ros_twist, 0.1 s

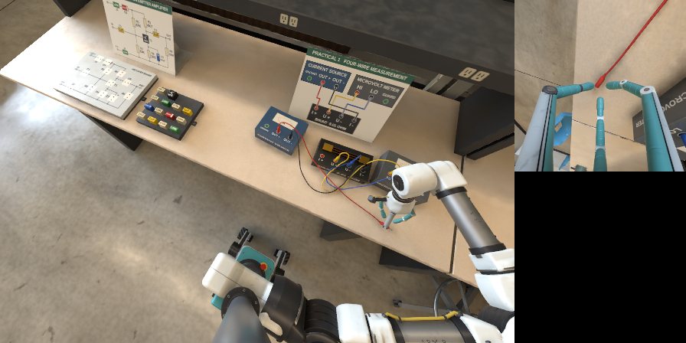R 493 -373 48, -10 -36 -93, 98 -18 -4, 29, tips 0 -21 200, 18 10 199, -18 11 200. Base. Camera 160 18 849, 31 18 -93, 48 -88 -1

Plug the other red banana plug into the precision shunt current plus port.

twist: {linear: {x: 0.004, y: -0.002, z: -0.072}, angular: {x: 0.00, y: 0.00, z: 0.00}}
gripper: {position: 0.029}
thumb: {thumb_x: 0.000, thumb_y: 0.000, thumb_z: 0.000}
index: {index_x: 0.000, index_y: 0.000, index_z: 0.000}
middle: {middle_x: 0.000, middle_y: 0.000, middle_z: 0.000}
cmd_vel: {linear: {x: 0.000, y: 0.000}, angular: {z: 0.00}}
